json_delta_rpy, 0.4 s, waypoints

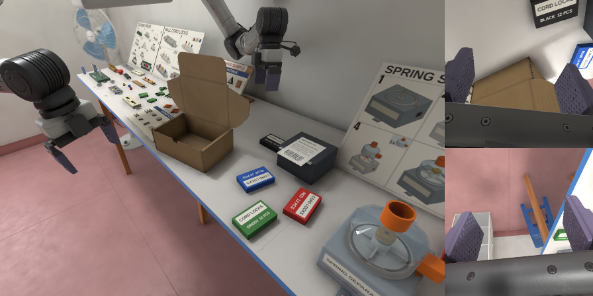R 457 -299 165, 9 15 -98, -26 96 12, 94. L 472 228 188, 6 -12 -99, 90 -42 11, 94. Base. Camera 960 -312 446, -66 48 -58, 61 79 -5

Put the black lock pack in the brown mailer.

{"right": {"position": {"x": -0.1, "y": -0.5, "z": 0.1}}, "left": {"position": {"x": 50.8, "y": -10.8, "z": -45.2}, "rotation": {"roll": 7.1, "pitch": -9.0, "yaw": -24.6}}}
